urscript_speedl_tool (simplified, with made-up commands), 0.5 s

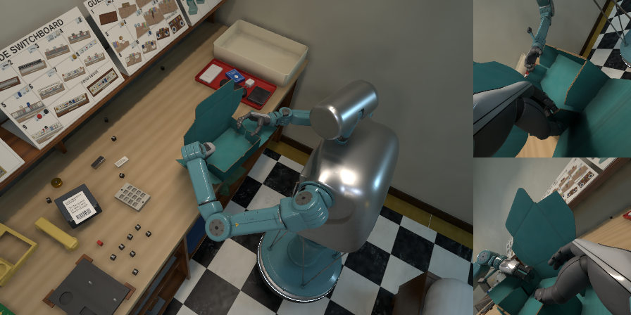R 134 1132 962, -53 7 -85, -84 -19 51, 53, tips 16 12 125, 21 79 126, 5 80 126. L -50 1157 813, -25 95 20, -63 0 -78, 18, tips 15 -30 125, 21 -63 125, 3 -63 125. Base. Camera 2017, 7 81 58, 100 -8 0

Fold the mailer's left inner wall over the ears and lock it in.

right: speedl(in_tool([0.000, 0.000, 0.000, 0.00, 0.00, 0.00]), a=5)
right: rq_move(112)
right: set_thumb([-0.001, 0.006, 0.001])
right: set_index([0.000, 0.000, 0.000])
right: set_middle([0.000, 0.000, 0.000])
left: speedl(in_tool([0.001, 0.091, -0.156, 0.23, 0.08, -0.08]), a=5)
left: rq_move(180)
left: set_thumb([0.000, 0.010, 0.001])
left: set_index([0.000, -0.011, 0.001])
left: set_middle([0.002, -0.013, 0.001])
set_base([0.000, 0.000, 0.000])
